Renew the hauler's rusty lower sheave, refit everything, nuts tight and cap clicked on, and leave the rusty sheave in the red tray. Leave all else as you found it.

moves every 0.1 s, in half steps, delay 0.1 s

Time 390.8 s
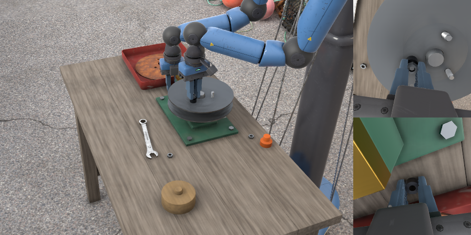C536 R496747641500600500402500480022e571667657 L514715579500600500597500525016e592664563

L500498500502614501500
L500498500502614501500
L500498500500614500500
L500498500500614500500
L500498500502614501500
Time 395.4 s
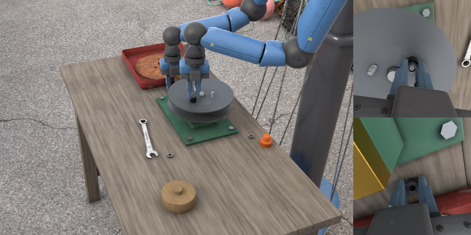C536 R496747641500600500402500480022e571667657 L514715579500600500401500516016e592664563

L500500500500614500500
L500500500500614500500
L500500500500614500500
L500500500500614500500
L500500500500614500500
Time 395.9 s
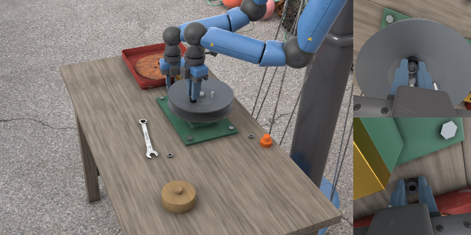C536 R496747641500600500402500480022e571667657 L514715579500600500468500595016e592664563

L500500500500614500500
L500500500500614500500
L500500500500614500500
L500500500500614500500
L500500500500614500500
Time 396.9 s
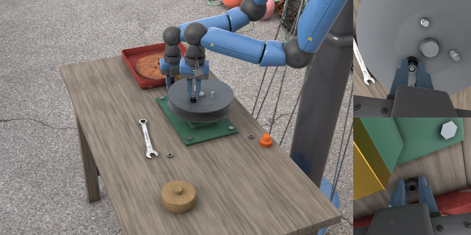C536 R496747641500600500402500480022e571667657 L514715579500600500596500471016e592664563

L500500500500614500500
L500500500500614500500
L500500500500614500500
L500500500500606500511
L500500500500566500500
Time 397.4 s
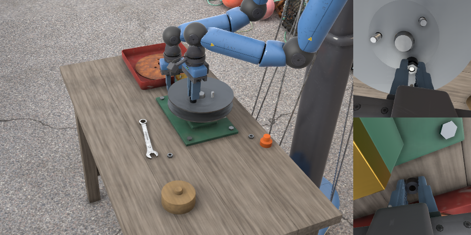C536 R496747641500600500402500480022e571667657 L514715579500600500520500402016e593664563

hold
hold
L500500500500500500500
hold
hold
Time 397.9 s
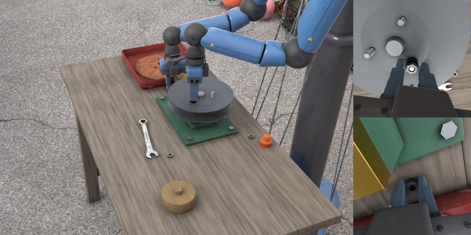C536 R496747641500600500402500480022e571667657 L514716579500600500500500400027e592664563

hold
L500498500500454500500
L500498500500406500500
L500500500500392500500
L500500500500392500500
L500500500500390500500
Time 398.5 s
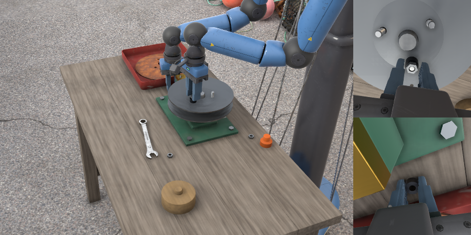C536 R496747641500600500402500480022e571667657 L514715579500600500569500428027e592664563

L500500500500390500500
L502500501500390500500
L502498501500390500500
L500498500501390498500
L500500500501390498500
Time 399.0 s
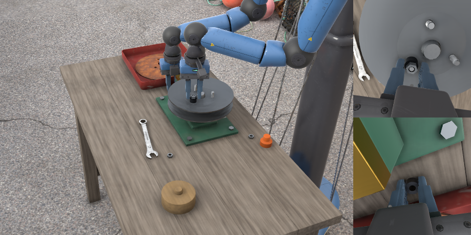C536 R496747641500600500402500480022e571667657 L514715579500600500597500525027e592664563

L500500500500390500500
L500500500500392500500
L500500500500392500500
L500500500500390500500
L500498500500390500500
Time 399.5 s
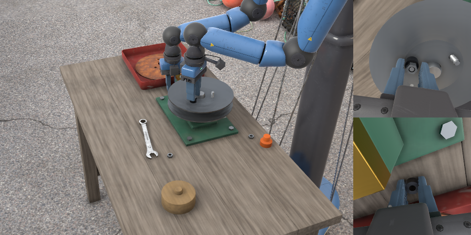C536 R496747641500600500402500480022e571667657 L514716579500600500527500596027e592664563

L501498498500390500500
L500500500500390500500
L502500501501392498500
L500500500501392498500
L500500500500398500473
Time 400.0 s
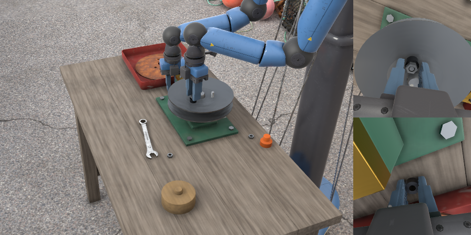C536 R496747641500600500402500480022e571667657 L514715579500600500430500572027e592664563

L500498500500436500500
hold
L500500500
hold
hold
L500500500500508500500
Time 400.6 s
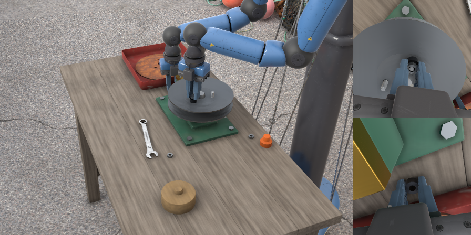C536 R496747641500600500402500480022e571667657 L514715579500600500413500550016e592664563

L500500500500546500500
L500500500500588500500
L500500500500608500500
L500500500500612500500
L500500500500612500500
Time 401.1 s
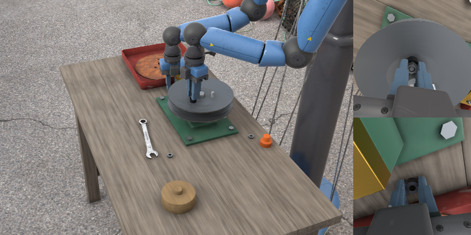C536 R496747641500600500402500480022e571667657 L514715579501600500463500593016e592664563

L500500500500610500500
L500500500502610501500
L500500500502612501500
L500500500500612500500
L500500500500612500500
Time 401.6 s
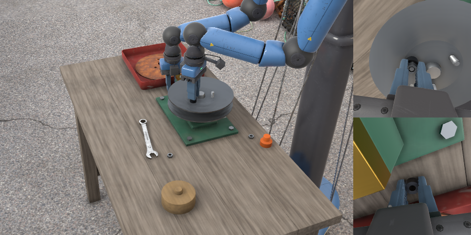C536 R496747641500600500402500480022e571667657 L514715579500600500563500577016e592664563

L500500500500612500500
L500500500500612500500
L500500500502610501500
L500500500502610501500
L500500500500612500500
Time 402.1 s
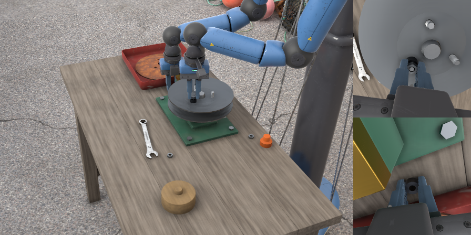C536 R496747641500600500402500480022e571667657 L514715579500600500598500482016e592664563

L500500500500604500500
L500500500500564500500
L500500500500524500500
hold
L500500500
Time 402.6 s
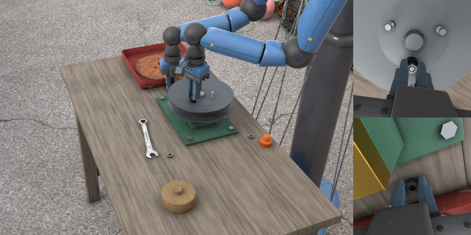C536 R496747641500600500402500480022e571667657 L514716579500600500571500430016e592664563

L500500500500502500511
hold
hold
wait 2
L500500500500502500500
hold
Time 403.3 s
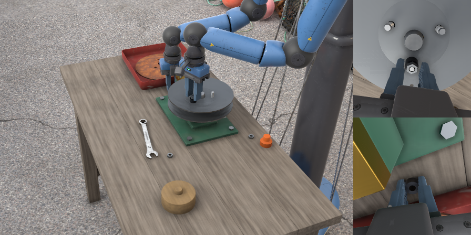C536 R496747641500600500402500480022e571667657 L514716579500600500571500429027e592664563

hold
R500480500 L501484498500498500500
R501456498 L498468495500490500503
R502432496 L490470484500470500500
R504416493 L484480469500448500500
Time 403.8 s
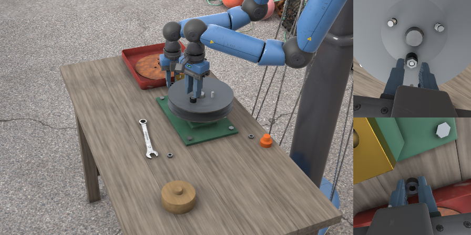C536 R496738641500600500402500480022e573667657 L514711577500600500578500437027e591663563

R506410488 L476488451500428500500
R509414482 L469496437500414500500
R512428472 L467504433500408500500
R517442462 L468512436500408500500
R526454446 L469522439500408500500
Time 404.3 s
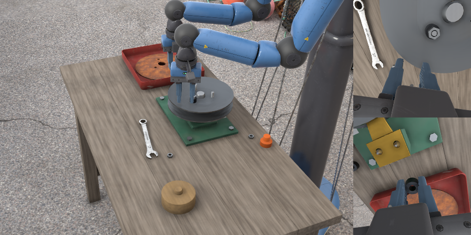C536 R499717635500600500402500480022e575667658 L506711561500600500599500512030e585662559

R531462431 L470530440498406499500
R536464422 L473536443498406499500
R539464416 L473540448499408502500
R540466415 L476546451499408502500
R540468415498500499500 L478550455500408500500
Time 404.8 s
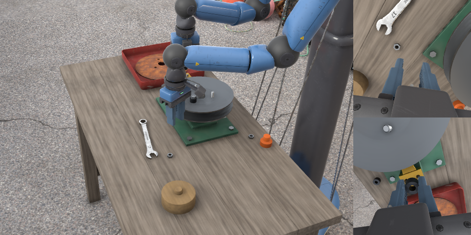C536 R509707613500600501402500480022e574667657 L498722546500600500552500585030e577658554

R534472421 L480554460500410500500
R529480430 L484554469500418500500
R523494451 L491544482497436501500
R515502472 L496530494497456501500
R506504488 L500514500500478500500
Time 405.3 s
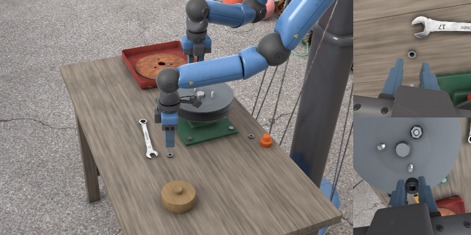C536 R517703597500600500402500480022e570667653 L495735539501600500488500599030e570654551

hold
L500498500
hold
R500502500
R500518500
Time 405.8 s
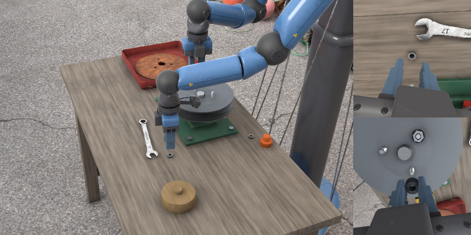C536 R517704597500600500402500480022e570667653 L494735539501600500485500599030e570654551

R499536502
R499540502
R502538501
R502530501
R500522500
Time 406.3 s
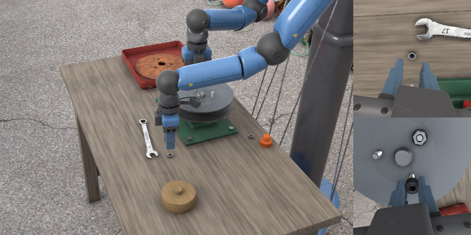C536 R517713597500600500402500480022e572667654 L495735539501600500485500599030e570654551

R500518500
R500518500
R500518500
R500516500
R500510500
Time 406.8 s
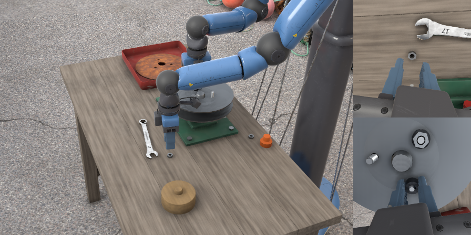C536 R517719597500600500402500480022e572667655 L495735539501600500485500599030e570654551

hold
hold
R500500500500500500511
hold
hold
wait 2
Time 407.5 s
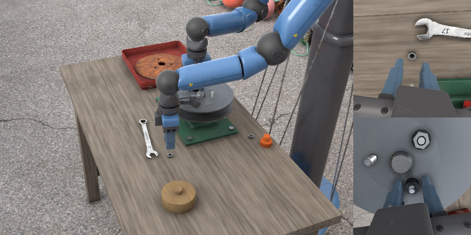C536 R517719597500600500402500480033e572667655 L494735539501600500485500599030e570654551

hold
R500480500 L502514501
R502462501 L502530501
R504460506500508500500 L502542501
R508468515500518500500 L502546501
R519478537500532500500 L500540500
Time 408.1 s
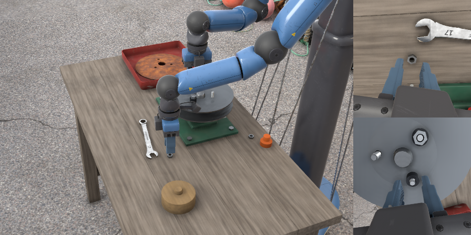C536 R517712598500600500401500485033e573667655 L495742539501600500485500599030e566652550

R529488558500544500500 L500528500
R536500570500554500500 L500512500
R539510577500558500500 L502502501
R539526577500560500500
R537540573500562500500
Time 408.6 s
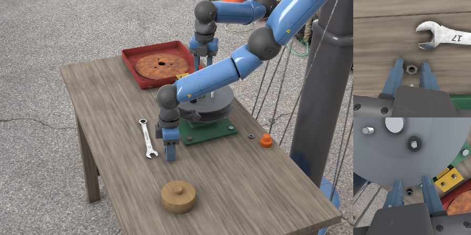C536 R526712616500600499405500531033e588665668 L495748539501600500485500599030e563650550

R534554569502566501500
R531562566502566501500
R530564560500564500500
R528560555500558500500 L500500500499498502470
R522546541500544500500
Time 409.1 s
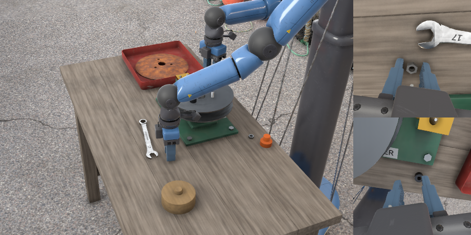C536 R535727634500600500441500581033e605660674 L495748539500600500485500599030e564650550

R515530528500530500500 L500498500500500500500
R509514514500514500500
R503504504 L500500500
R498500499
hold
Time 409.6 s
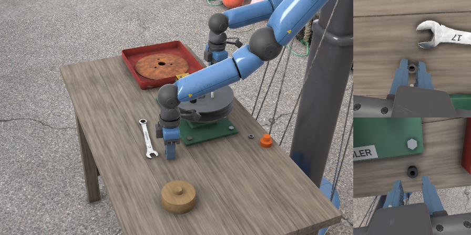C536 R537733639500600499457500590033e608659674 L495747539500600500484500599016e564650550

hold
hold
R500516500 L499480502500496500500
R499534502 L502454505500488500500
R501546503 L510432521500472500500
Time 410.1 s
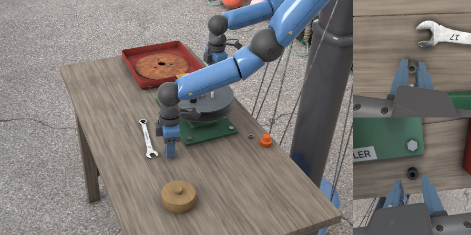C536 R537737639500600500457500590033e607660673 L495743539500600500480500598016e568653550

R504550502 L515418537500456500500
R504544502 L522412549501448498500
R500532500 L524412558501444498500
R498516499 L525416565501444498500
L525420569501444498500
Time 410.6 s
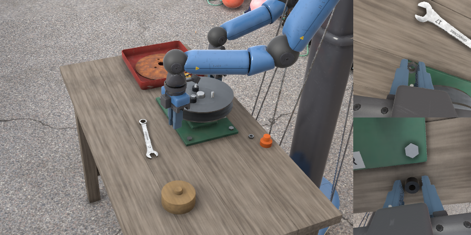C536 R537747639500600500457500590033e605661672 L500719553500600500437500578016e580660556

L528426573501444498500
L530434576501444498500
L532446582501446498500
L533456584500448500500
L535472585500450500500
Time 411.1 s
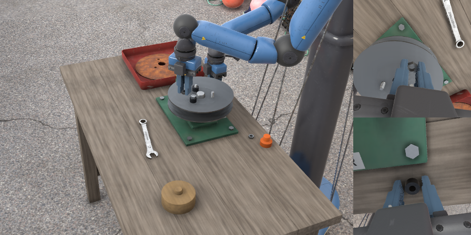C536 R537747639500600500457500590033e605661672 L507704572500600500409500541016e584661561

L535488585501452498500
L533500584501452498500
R500500500500500500467 L531508579500456500500
L523516557502468501500
L513520531503480499500
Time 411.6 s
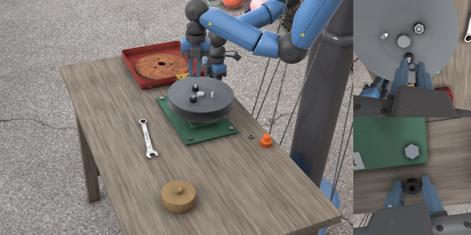C536 R537747639500600500457500590033e605661672 L516703596500600500400500497016e589662568

L505512512501490498500
L500504500500496500500
L498500499
hold
hold
hold
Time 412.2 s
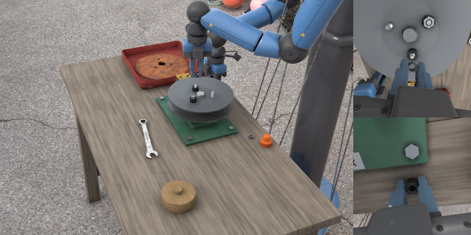C536 R537747639500600500457500590023e605661672 L517705597500600500400500492016e590662568

L500514500
L500532500
L500536500
L500532500
L501522498
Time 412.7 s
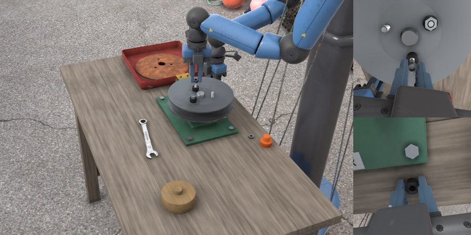C536 R537747639500600500457500590023e605661672 L517712597500600500400500492016e591663568

L500512500
L500506500
L500504500
L500504500
hold
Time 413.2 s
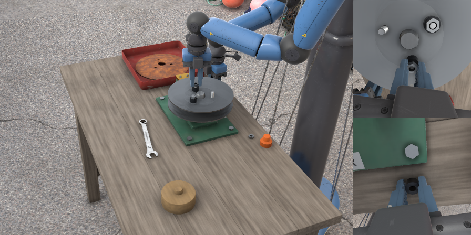C536 R537747639500600500457500590023e605661672 L517714597500600500400500492016e591663568

hold
L500502500500546500500
L500502500500592500500
L500502500500608500500
L500502500500608500500
L500502500500608500500
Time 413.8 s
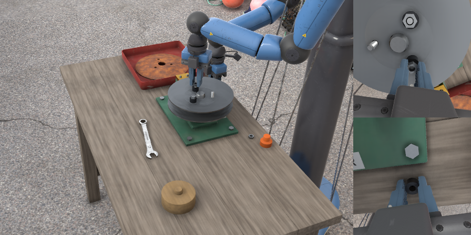C536 R537747639500600500457500590023e605661672 L517714597500600500416500554016e591663568

L500502500500610500500
L500502500500610500500
L500502500500610500500
L500502500500610500500
L500500500500610500500
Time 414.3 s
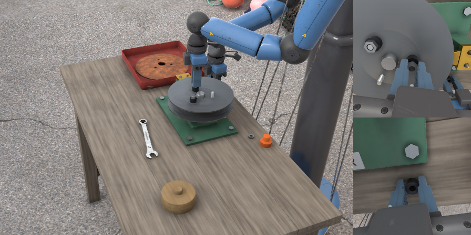C536 R537747639500600500457500590023e605661672 L517714597500600500503500600016e591663568

L500500500500610500500
L500500500500608500500
L500500500500608500500
L500500500500608500500
L500500500500608500500
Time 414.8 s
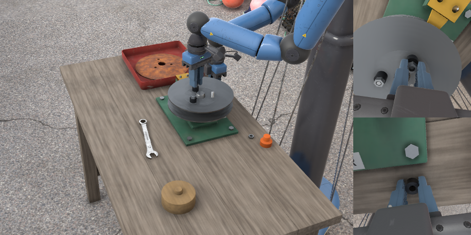C536 R537747639500600500457500590023e605661672 L517714597500600500588500548016e591663568

L500500500500608500500
L500500500500608500500
L500500500500608500500
L500500500500608500500
L500500500500608500500
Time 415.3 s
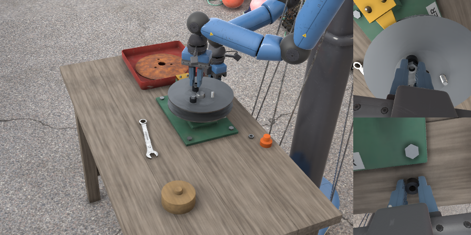C536 R537747639500600500457500590023e605661672 L517714597500600500586500449016e591663568

L500500500500608500500
L500500500500608500500
L500500500500608500500
L500500500500600500500
L500500500500562500500
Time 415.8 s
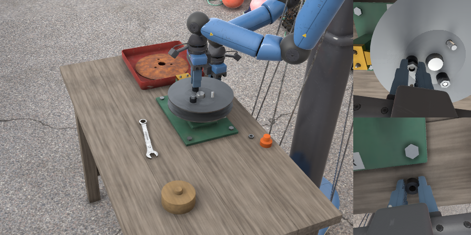C536 R537747639500600500457500590023e605661672 L517714597500600500502500400016e591663568

L500500500500522500500
hold
hold
L500500500500500500511
hold
hold
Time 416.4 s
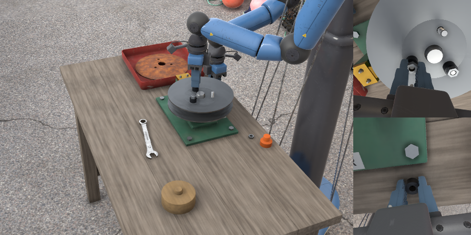C536 R537747639500600500457500590023e605661672 L517714597500600500483500401016e591663568

hold
L500498500500492500500
L500498500500450500500
L500498500500408500500
L500500500500390500500
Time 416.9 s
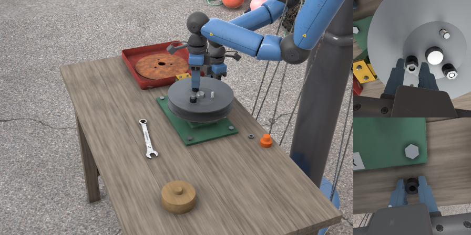C536 R537747639500600500457500590023e605661672 L517714597500600500509500400027e591663568

L500500500500386500500
L500500500500386500500
L500500500500386500500
L500500500500386500500
L501498498500386500500
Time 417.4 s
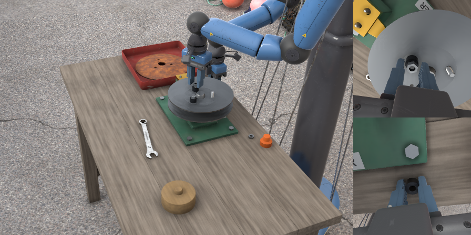C536 R537747639500600500457500590023e605661672 L517714597500600500592500461027e591663568

L501498498501386498500
L500500500501386498500
L500500500500386500500
L500500500500386500500
L502500501500386500500
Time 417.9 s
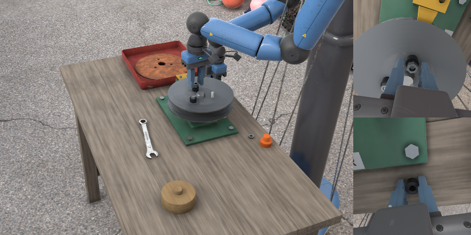C536 R537747639500600500457500590023e605661672 L517714597500600500577500564027e591663568

L502500501498386499500
L500500500500386500500
L500498500500386500500
L500498500500386500500
L500500500500386500500
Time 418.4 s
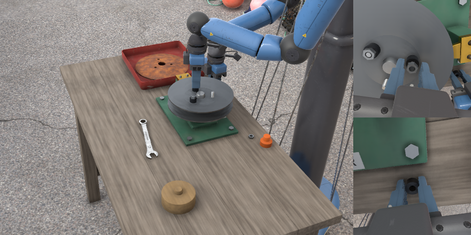C536 R537747639500600500457500590023e605661672 L517714597500600500479500598027e591663568

L500500500500386500500
L500500500500386500500
L500500500500386500500
L500500500500386500500
L500498500500386500500
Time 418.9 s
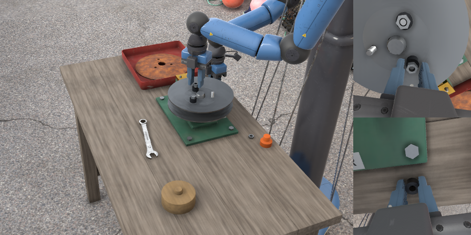C536 R537747639500600500457500590023e605661672 L517714597500600500404500526027e591663568

L500498500500394500473
L500500500500434500500
L500500500
L500500500500496500500
hold
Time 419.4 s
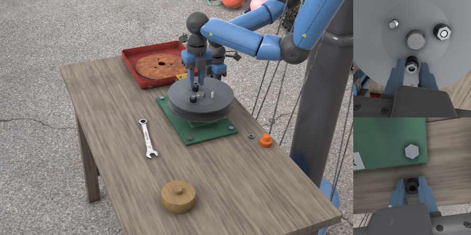C536 R537747639500600500457500590023e605661672 L517714597500600500406500465020e591663568

hold
L500500500500508500500
L500500500500550500500
L500500500502592501500
L500500500502610501500
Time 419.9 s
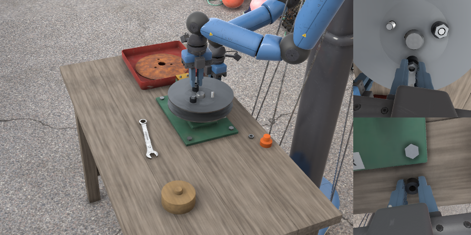C536 R537747639500600500457500590023e605661672 L517714597500600500400500490016e591663568

L500500500500614500500
L500500500500614500500
L500500500500614500500
L500500500500614500500
L500500500500614500500
